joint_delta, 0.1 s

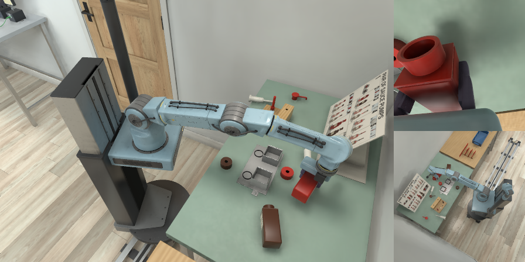R joints 17 71 13 32 -42 93 84, 755 -179 69, -2 -2 -100, 85 -53 0, 55. Torso joints 569. Base. Camera 434 -777 925, -14 68 -72, 99 15 -4

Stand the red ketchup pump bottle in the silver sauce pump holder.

R555475566530553622338490 B500500500
